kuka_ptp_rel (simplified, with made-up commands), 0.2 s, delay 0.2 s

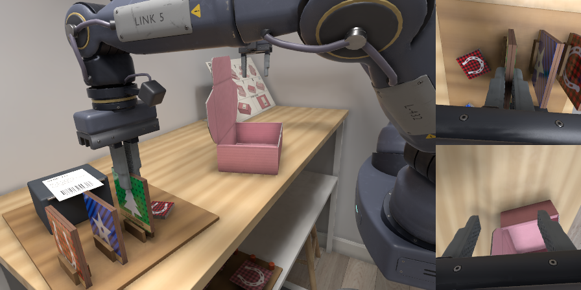R joints 24 34 48 56 -33 102 -76, 529 -268 221, -3 20 -98, -100 2 3, 70. L joints 39 37 47 64 -46 89 -14, 534 400 116, 0 0 -100, 28 96 0, 8. Torso joints 435. Base. Camera 227 693 303, 42 -85 -33, -91 -42 -6

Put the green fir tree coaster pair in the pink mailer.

R: PTP_REL {A1 0.04, A2 0.00, A3 0.00, A4 0.05, A5 0.01, A6 -0.04, A7 -0.01}
L: PTP_REL {A1 0.50, A2 -3.52, A3 3.12, A4 4.73, A5 2.89, A6 0.86, A7 5.25}
L: GRIP(0.0)
